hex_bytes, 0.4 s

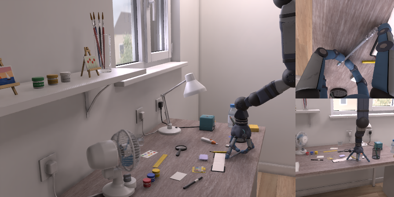R 448 589 1415, 0 100 -1, -60 0 80, 6, tips 0 -11 132, 103 0 138, 0 11 132, -105 0 137. Base. Camera 599, -1 20 98, 100 3 0

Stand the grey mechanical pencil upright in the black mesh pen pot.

8417FE6AC7F27E4802FB58008008007FE8008048008008007D18007D6800800800
